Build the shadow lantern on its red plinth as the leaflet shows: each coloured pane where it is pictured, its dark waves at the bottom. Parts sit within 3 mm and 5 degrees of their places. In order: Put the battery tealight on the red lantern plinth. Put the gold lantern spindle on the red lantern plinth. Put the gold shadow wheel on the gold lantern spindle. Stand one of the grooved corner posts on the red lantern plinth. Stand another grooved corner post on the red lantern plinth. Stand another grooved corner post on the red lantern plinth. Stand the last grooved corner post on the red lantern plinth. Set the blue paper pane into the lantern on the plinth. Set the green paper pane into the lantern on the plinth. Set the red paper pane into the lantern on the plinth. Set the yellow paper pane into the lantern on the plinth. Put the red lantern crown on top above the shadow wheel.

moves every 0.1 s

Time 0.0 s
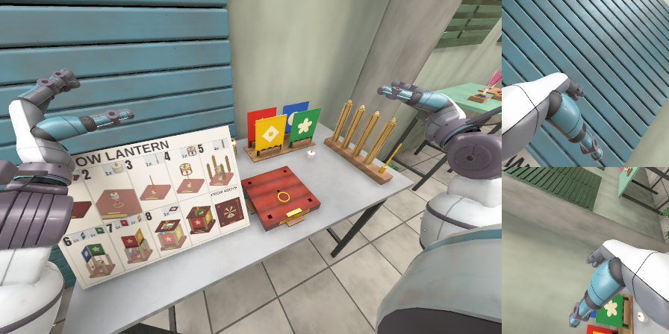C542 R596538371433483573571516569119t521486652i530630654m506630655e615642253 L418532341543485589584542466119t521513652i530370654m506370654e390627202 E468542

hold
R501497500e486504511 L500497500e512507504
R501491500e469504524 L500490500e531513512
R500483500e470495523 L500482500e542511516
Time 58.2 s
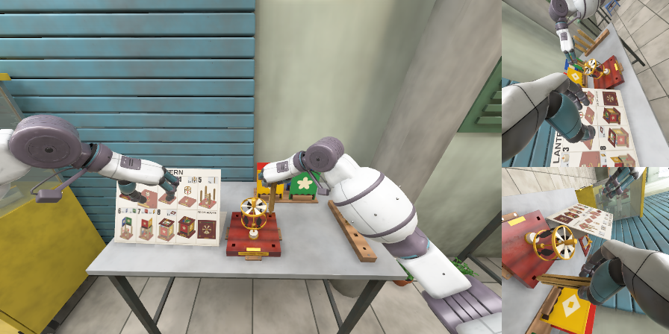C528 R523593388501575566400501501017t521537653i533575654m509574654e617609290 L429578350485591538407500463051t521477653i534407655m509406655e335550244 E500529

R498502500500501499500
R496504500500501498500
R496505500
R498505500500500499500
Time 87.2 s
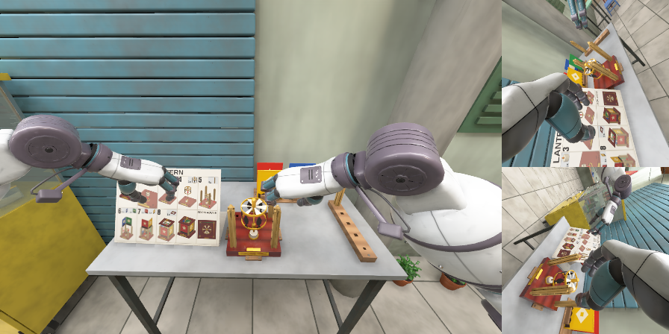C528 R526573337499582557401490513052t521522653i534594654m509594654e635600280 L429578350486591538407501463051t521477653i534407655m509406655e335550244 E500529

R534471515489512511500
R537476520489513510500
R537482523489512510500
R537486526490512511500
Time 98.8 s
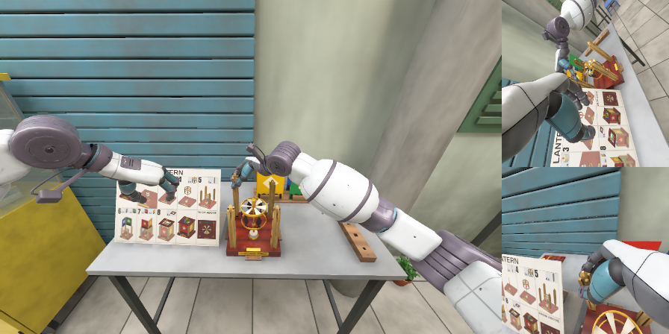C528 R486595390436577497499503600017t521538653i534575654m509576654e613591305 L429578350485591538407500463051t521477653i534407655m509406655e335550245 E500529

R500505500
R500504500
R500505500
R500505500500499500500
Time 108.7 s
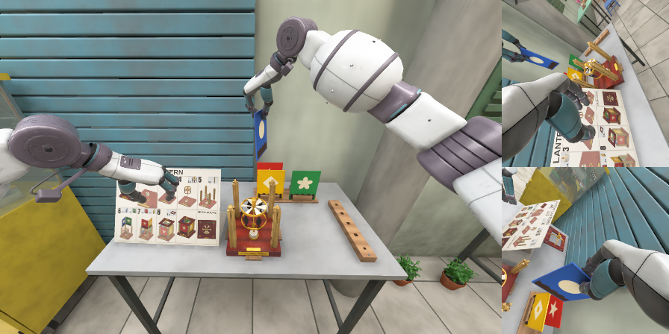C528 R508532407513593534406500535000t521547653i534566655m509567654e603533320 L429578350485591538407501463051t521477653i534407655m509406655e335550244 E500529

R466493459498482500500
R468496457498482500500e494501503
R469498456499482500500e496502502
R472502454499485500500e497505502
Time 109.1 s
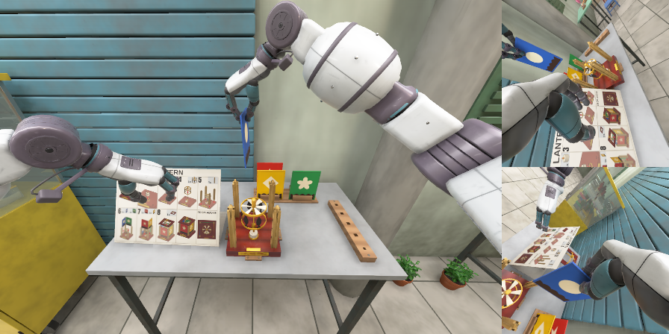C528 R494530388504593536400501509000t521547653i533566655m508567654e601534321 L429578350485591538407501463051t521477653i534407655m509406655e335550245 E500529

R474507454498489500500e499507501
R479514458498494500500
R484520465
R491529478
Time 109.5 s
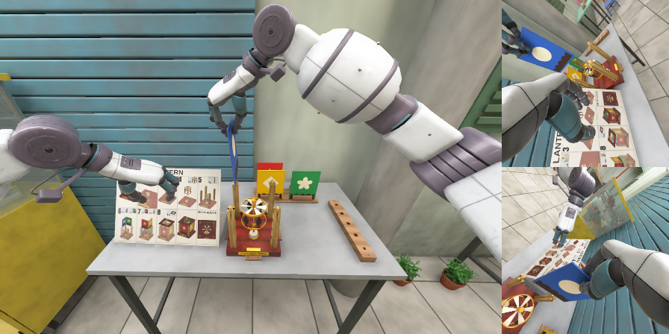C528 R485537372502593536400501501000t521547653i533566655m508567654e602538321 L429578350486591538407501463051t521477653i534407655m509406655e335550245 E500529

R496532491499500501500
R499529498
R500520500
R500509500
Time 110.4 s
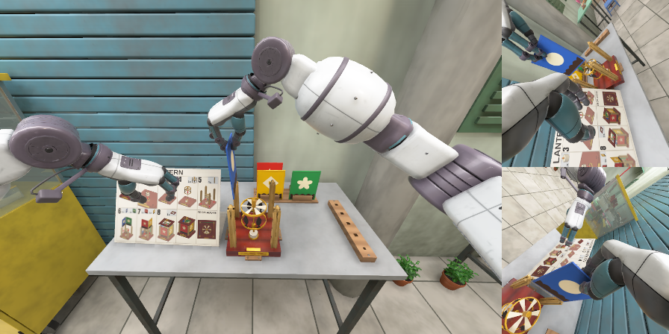C528 R485547370501594535400500501000t521547653i533566655m508567654e605546320 L429578350485591538407500463051t521477653i534407655m509406655e335550244 E500529

R502506502499501504500
R502510502499501504500e510510495
R501513501500501503500
R501512500
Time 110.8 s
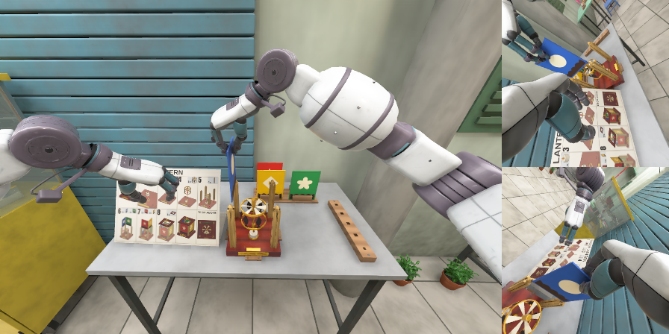C528 R485551371497594534400496503000t521547653i533566655m508567654e607550318 L429578350485591538407501463051t521477653i534407655m509406655e335550244 E500529

R500509500
R500504500
hold
hold
hold
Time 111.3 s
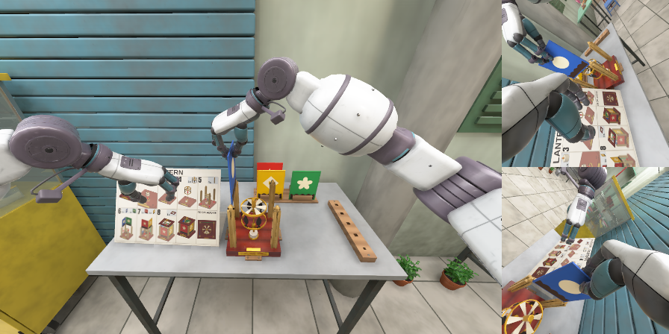C528 R485554371496594534400495503000t521547653i533566655m508567654e608551318 L429578350485591538407500463051t521477653i534407655m509406655e335550244 E500529

hold
R499500500500500501500
hold
R500502500501500501500
R500504500
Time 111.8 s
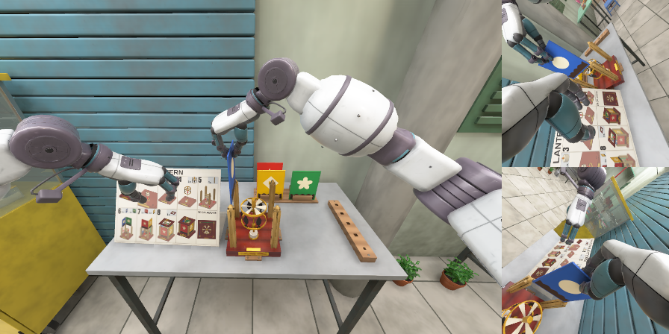C528 R485554371495594535400494503000t521547653i533566655m508567654e609552317 L429578350485591538407500463051t521477653i534407655m509406655e335550244 E500529

R500506500
R500506500
R500506500
R500506500
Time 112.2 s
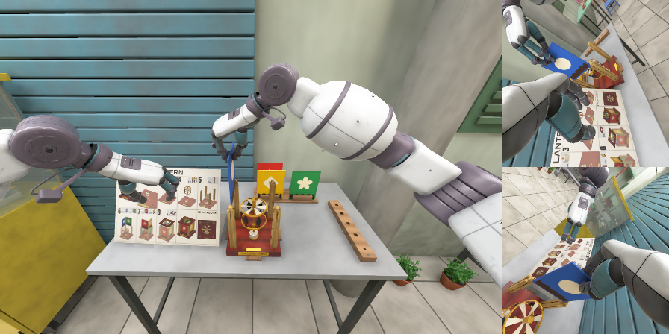C528 R485557371495593535400493503000t521547653i533566655m508567654e609554317 L429578350485591538407500463051t521477653i534407655m509406655e335550244 E500529

R500505500
hold
hold
hold
R500505499
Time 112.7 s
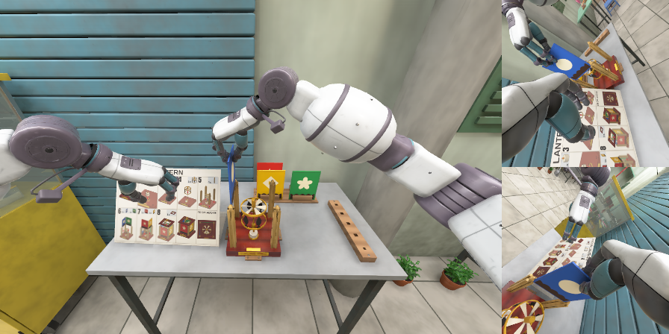C528 R485558371495593535400493503000t521547653i533566655m508567654e609555317 L429578350485591538407500463051t521477653i534407655m509406655e335550244 E500529

R500512499
R500522500
R500530501
R500535501e505516495
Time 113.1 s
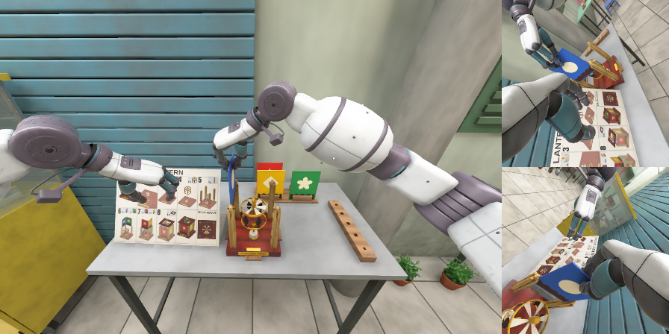C528 R485567371495593535400493503000t521547653i533566655m508567654e610560316 L429578350485591538407501463051t521477653i534407655m509406655e335550245 E500529

R500537500
R500537499
R500537499
R500537500500500499500
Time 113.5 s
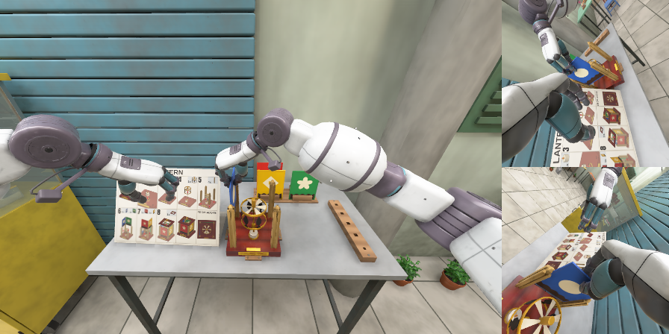C528 R485583370495594535400494503000t521547653i533566655m508567654e613568313 L429578350485591538407501463051t521477653i534407655m509406655e335550244 E500529

R500536500
R500532500e504514494
R500527500e503511495
R500519500i499494498m500495497e502509496
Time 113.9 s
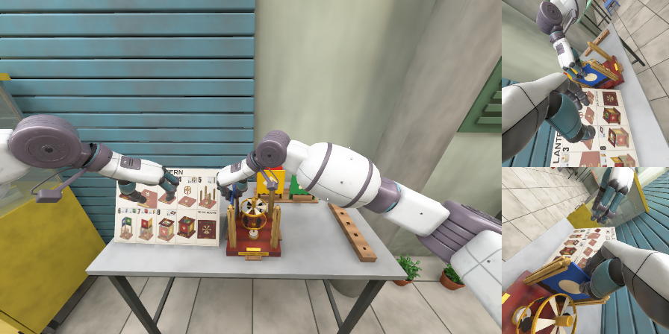C528 R485595370496594535400494503000t521547653i533566655m508567654e614575311 L429578350485591538407500463051t521477653i534407655m509406655e335550244 E500529

R500512500e501506497
R500507500
hold
R500502500
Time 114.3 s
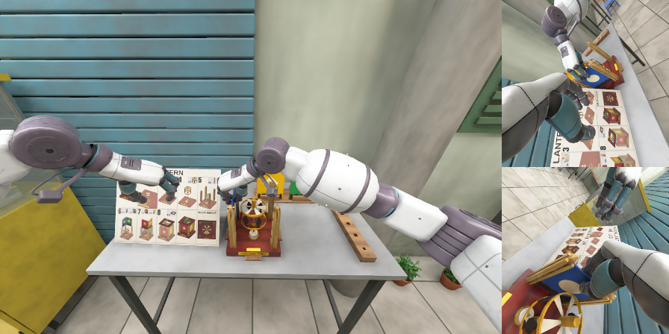C528 R485600371496594535400494503000t521546653i534566655m509568654e614577310 L429579350485591538407500463051t521477653i534407655m509406655e335550245 E500529

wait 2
R500501500t501505499i499497499m500497499
Rt501500500i500499500m500499500
Rt500499500i500501500m500501500
R501501500
Rt500500499i500502500m500502500
R500500500t500499500
R499499500t500495500i500506500m500505500
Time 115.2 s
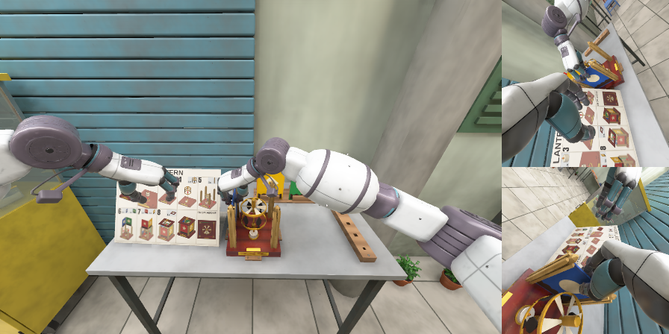C528 R485601370496594535400494503003t521545653i534568656m509569654e614577310 L429579350485591538407500463051t521477653i534407655m509406655e335550244 E500529

R500493500t500492500i500512500m500508500
R500486500t500490500i500514500m500511500
R500476500t500489500i500512499m500512500
R500468500i500507499
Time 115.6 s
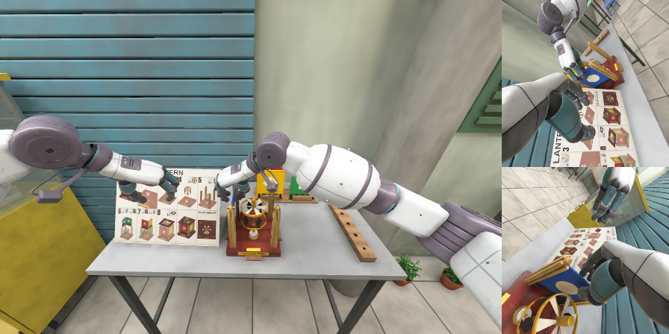C528 R485595370496594535400494503026t521534653i534582655m509581654e613574311 L429579350485591538407500463051t521477653i534407655m509406655e335550244 E500529

R501461500499502500500t500497500
R503459500498504501500m500501501e500477506
R511457504497507503500e506477502
R521457507496510504500
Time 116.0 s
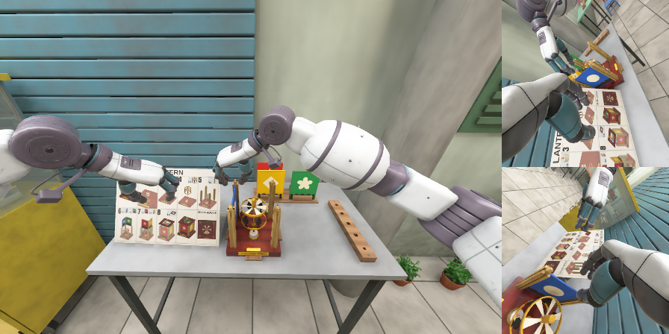C528 R487577371496594533401492509033t521531653i534585654m509585655e614565313 L429579350485591538407501463051t521477653i534407655m509406655e335550244 E500529

R529460510495513505500
R533463512494516506500
R536468515493517506500
R537471517493516506500
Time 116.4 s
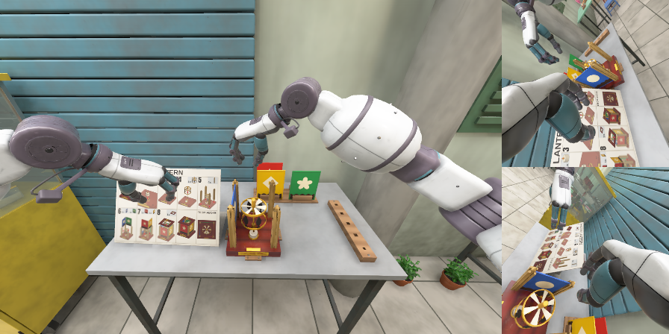C528 R501561376494596526406486532033t521531653i534585654m509585655e621558310 L429578350486591538407501463051t521477653i534407655m509406655e335550244 E500529

R539475519493516505500e517487490
R541479520494516505500e519486488
R543484522494517506500
R544489524494517506500
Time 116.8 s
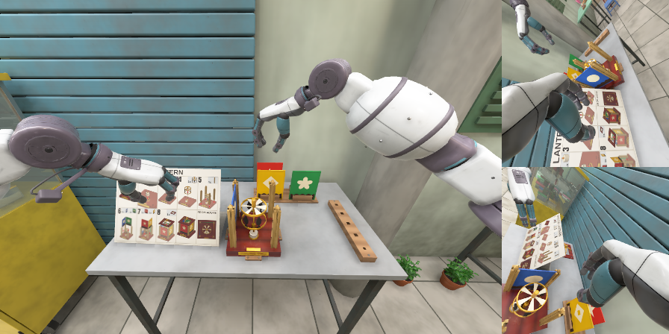C528 R519551385491598517419483556033t521531653i534585654m509585655e629554305 L429578350486591538407501463051t521477653i534407655m509406655e335550244 E500529

R544496526494516505500
R543501527494516505500
R541506528493517506500
R541510528494517506500e510501491
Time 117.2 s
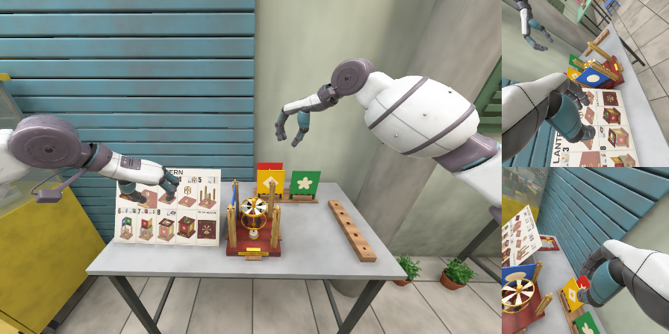C528 R535551395487599511434483573033t521531653i534585654m509585655e633554301 L429578350485591538407501463051t521477653i534407655m509406655e335550244 E500529

R539516528494516505500
R537520528494516505500
R535526528494517505500
R532529527494517505500
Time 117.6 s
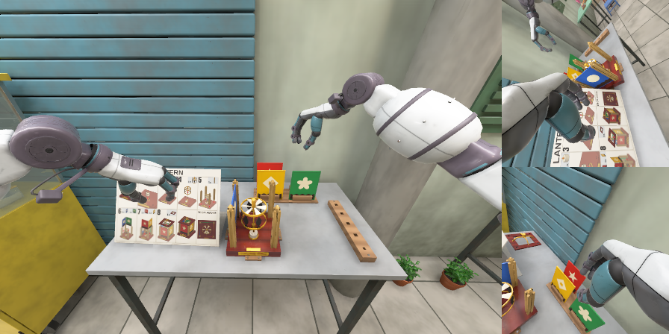C528 R551558407480598505456487589033t521531653i534585654m509585655e636557298 L429578350485591538407500463051t521477653i534407655m509406655e335550245 E500529

R529532526494517505500
R527535525494517506500e501509498
R525538524495516506500
R522540522495516505500
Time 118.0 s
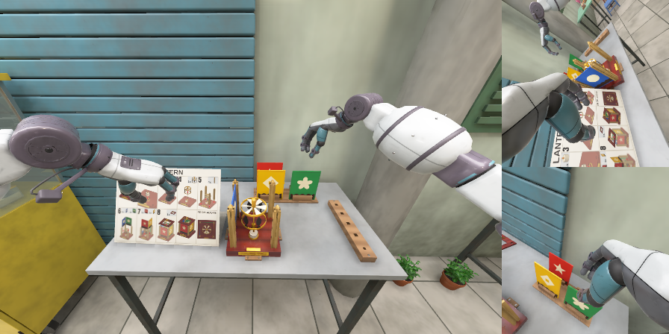C528 R565574419471596500484495599033t521531653i534585654m509585655e636561297 L429578350485591538407500463051t521477653i534407655m509406655e335550244 E500529

R516542518495514504500
R511540514497510503500
R506532508498506501500
R502520503499504501500
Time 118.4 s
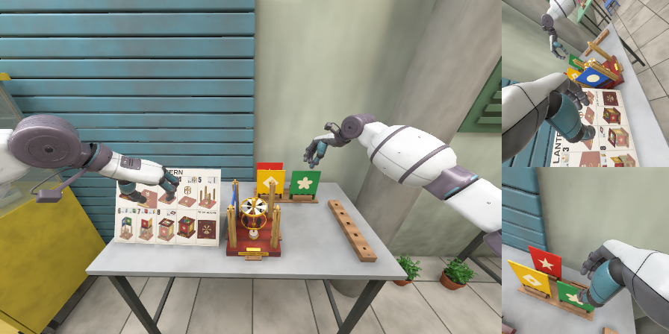C528 R570590425466594499500501600033t521531653i534585654m509585655e635568297 L429578350485591538407500463051t521477653i534407655m509406655e335550244 E500529

R499509500
R499503499
hold
hold
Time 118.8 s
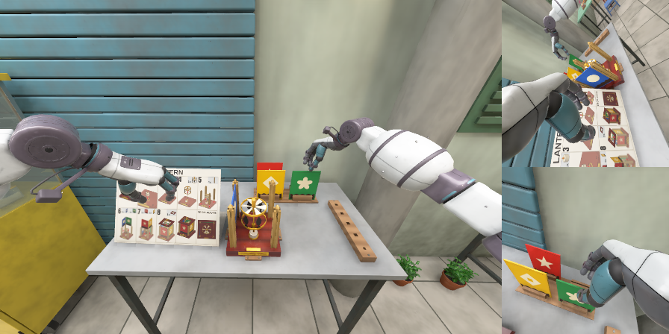C528 R570593425465594500501501600033t521531653i534585654m509585655e635569297 L429578350485591538407500463051t521477653i534407655m509406655e335550245 E500529

hold
R498506499500500499500t500504500i500497500m500496500e501499499
R495512498501500498500t500505500i500496500m500494500e502501497
R494519498t500505500i500496500m500494500
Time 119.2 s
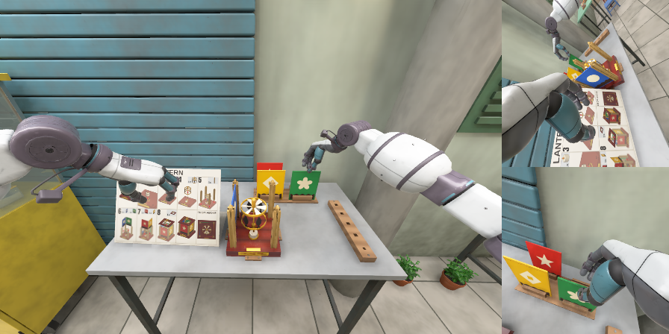C528 R569597425467594501501500600026t521535653i534582654m509581655e635569296 L429579350485591538407500463051t521477653i534407655m509406655e335550245 E500529

R496524498501500499500t500504500i500495500m500494500
R497523499t500504500i500495500m500494500
R498515500t500504500i500495500m500494499
R499508500t500504500i500495500m500494499
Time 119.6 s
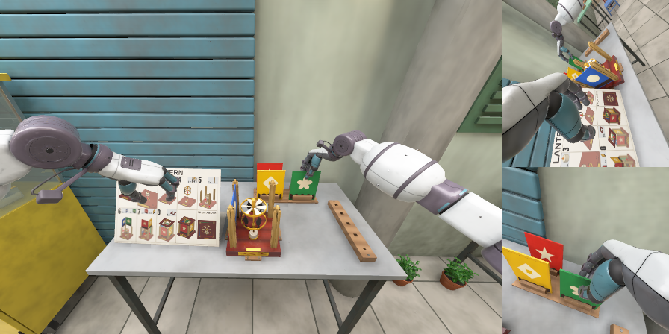C528 R568605424468595501501499600015t521540653i534576655m509573654e635573295 L429579350485591538407500463051t521477653i534407655m509406655e335550244 E500529

Rt500504500i500495500m500495500
Rt500504500i500495500m500496500
Rt500505500i500495500m500495500
R500500500t500505500i500495500m500495500
